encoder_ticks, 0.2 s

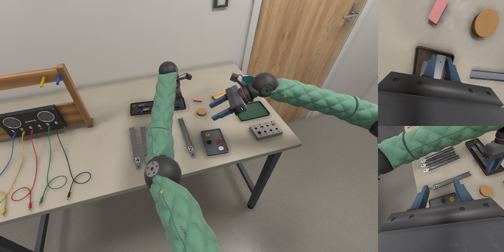R joints 82 39 -70 106 -86 50 -10, 806 35 180, 25 79 -56, 96 -28 2, 60. L joints 81 9 -58 37 -106 97 -75, 1078 88 19, -4 -24 -97, -99 17 0, 24. Torso joints 472. Camera 256 331 744, 65 -23 -72, -34 -94 -2
2977,2487,1252,3255,1074,2617,1931,60,2975,2153,1385,2471,839,3148,1193,24,472

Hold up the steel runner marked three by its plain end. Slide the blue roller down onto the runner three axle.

2977,2487,1252,3255,1074,2617,1931,60,2976,2152,1384,2468,838,3148,1192,38,472
